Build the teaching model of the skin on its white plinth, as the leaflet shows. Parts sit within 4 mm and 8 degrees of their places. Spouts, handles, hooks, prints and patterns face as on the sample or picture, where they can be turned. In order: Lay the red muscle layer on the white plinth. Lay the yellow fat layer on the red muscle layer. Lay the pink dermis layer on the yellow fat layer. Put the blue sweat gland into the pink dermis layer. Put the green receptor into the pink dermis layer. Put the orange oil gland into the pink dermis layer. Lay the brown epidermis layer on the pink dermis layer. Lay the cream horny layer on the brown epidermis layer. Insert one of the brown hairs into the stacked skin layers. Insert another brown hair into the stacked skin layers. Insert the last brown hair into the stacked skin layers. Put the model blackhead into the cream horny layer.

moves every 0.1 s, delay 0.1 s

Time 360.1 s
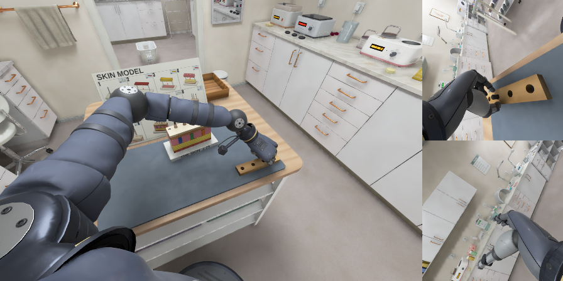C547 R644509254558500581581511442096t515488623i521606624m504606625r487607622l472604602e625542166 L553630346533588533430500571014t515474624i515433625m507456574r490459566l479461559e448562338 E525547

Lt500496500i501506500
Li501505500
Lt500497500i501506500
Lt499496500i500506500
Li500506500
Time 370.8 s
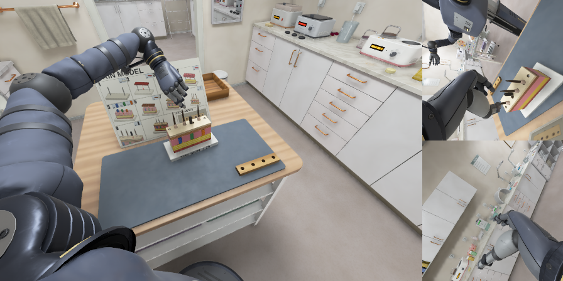C547 R644509254558500581581511442096t515488623i521606624m504606625r487607622l472604602e625542166 L475585375546588513471501596014t515475624i516434625m507456574r490460566l478461559e410549326 E525547

L507510495501514501500t500500501i500498501m500500501r500500501l500500501
L505508494501511501500t500498500i500502500r500500501l500501500
L503505495500507500500t500495499i500506499m500500498r500500498l500500498
L502502497t500501500i500499500m500500501r500499500l501500500
L500501499500501500500i499497500m500500501r500500501
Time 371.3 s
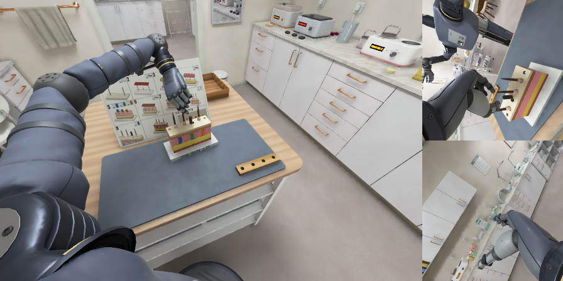C547 R644509254558500581581511442096t515488623i521606624m504606625r487607622l472604602e625542166 L478589373547588504491500600009t515471623i516437625m506456573r490460565l479461558e417550330 E525547

Lr500500501l500500501
hold
L500500500
L501505500
L503512500
L504519500500500501500e503503502
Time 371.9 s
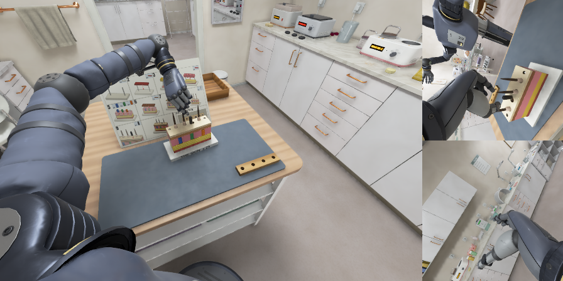C547 R644509254558500581581511442096t515488623i521606624m504606625r487607622l472604602e625542166 L478590373547588504492500600014t515474624i515433625m506456575r490460566l479461559e417551330 E525547

L504521500
L503517500
L502511500
L501505500
hold
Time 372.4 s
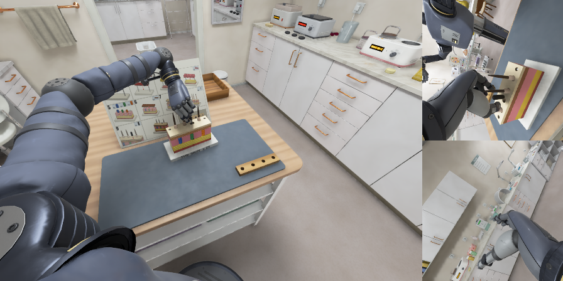C547 R644510254558500581581511442096t515488623i521606624m504606625r487607622l472604602e625542165 L480600373546589504492500600014t515474624i515433625m506456575r490460566l479461559e419554331 E525547

hold
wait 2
L500500500t500495500i500504500
hold
Li500504500
Lt500496500i501504500
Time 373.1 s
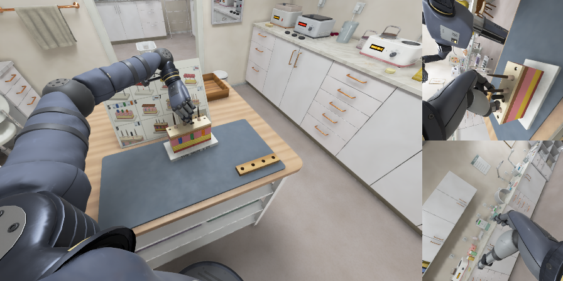C547 R644510254558500581581511442096t515488623i521606624m504606625r487607622l472604602e625542165 L480600373546588504492500600010t515471624i515435625m506456575r490460566l479461559e419554331 E525547

Li501504500
Lt500497500i501504500
Lt500497500i500504500
Lt500497500i500504500
Lt500496500i500504500
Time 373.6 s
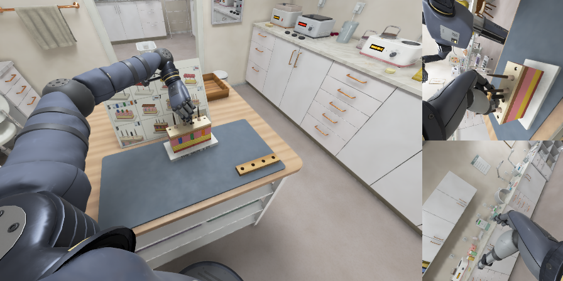C547 R644510254558500581581511442096t515488623i521606624m504606625r487607622l472604602e625542165 L480600373546588504492500600003t515467624i516441625m506456575r490460566l479461559e419554331 E525547

Lt500498499i500502499m500500499
Lt501494498i501506498m500500498r500500498l500500499
Lt501490497i502510496m500500497r500500497l501500497
Lt501490497m500500497
Lt501489497i502511497m500500497r500500497l501499497
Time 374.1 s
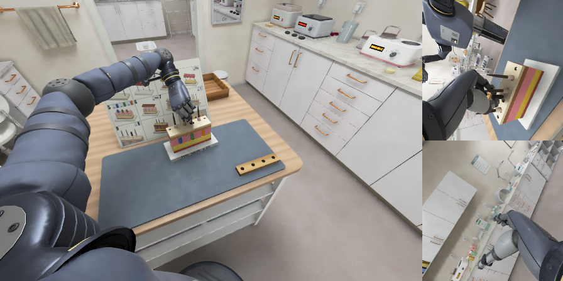C547 R644510254558500581581511442096t515488623i521606624m504606625r487607622l472604602e625542165 L480600373546588504492500600001t515465624i516442625m506456573r490460564l479461558e419554331 E525547

Lm500500497r500500497l501499497
Lm500500497
Li501510496m500500497r500500497l500500498
L500499501
L501497502m500500497r500499497l500500498
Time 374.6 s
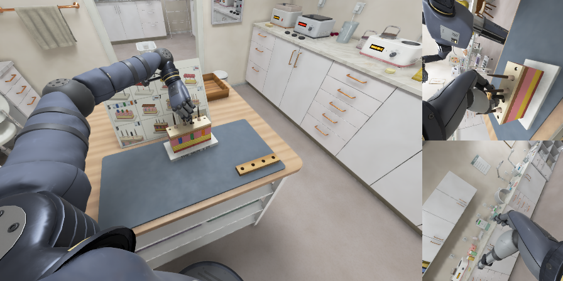C547 R644510254558500581581511442096t515488623i521606624m504606625r487607622l472604602e625542165 L480600373546588504492500600000t515465624i516443625m507456568r490460560l479460554e419554331 E525547

L503496503
L503498505499500499500
L502500504m500500497r499499499l500499499
L501501502
hold
